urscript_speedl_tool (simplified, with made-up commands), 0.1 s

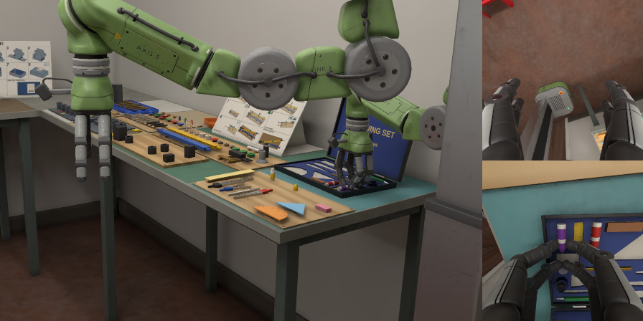R 314 474 1524, 0 100 0, -53 0 85, 7, tips 18 -12 146, 18 11 146, -18 6 145, -18 -8 145. L -243 278 981, 0 100 0, -18 0 98, 126, tips 18 74 147, 18 -74 147, -18 -74 147, -18 74 147. Base. Camera 495, 1 26 96, 100 -3 0

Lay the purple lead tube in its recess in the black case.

right: speedl(in_tool([0.000, 0.000, 0.000, 0.00, 0.00, 0.00]), a=5)
right: rq_move(255)
right: set_thumb([0.000, -0.025, 0.010])
right: set_index([0.000, 0.030, 0.010])
right: set_middle([0.000, 0.010, 0.005])
right: set_ring([0.000, -0.015, 0.003])
left: speedl(in_tool([0.000, 0.000, 0.000, 0.00, 0.00, 0.00]), a=5)
left: rq_move(0)
left: set_thumb([0.000, 0.000, 0.000])
left: set_index([0.000, 0.000, 0.000])
left: set_middle([0.000, 0.000, 0.000])
left: set_ring([0.000, 0.000, 0.000])
set_base([0.000, 0.000, 0.00])
